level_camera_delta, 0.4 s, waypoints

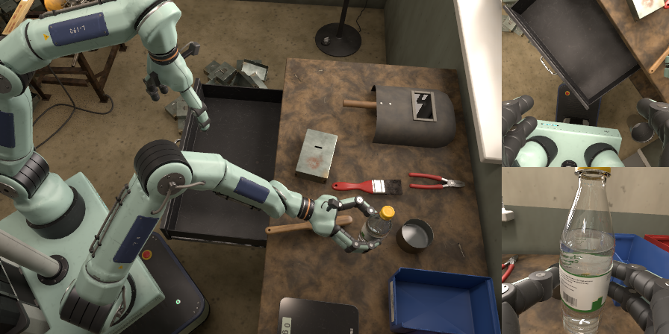R 297 1037 356, 95 21 -24, -24 -1 -97, 54, tips 0 -40 176, 15 36 178, -15 37 178. L -196 780 586, -1 100 0, 75 0 -66, 133, tips 0 79 177, 15 -77 178, -15 -77 178. Camera 2083, -3 88 47, 100 3 0

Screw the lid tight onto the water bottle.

R424497575500472500485t500528493i500478494m500477494 L533515535501473499474t500489500i500517500m500517500
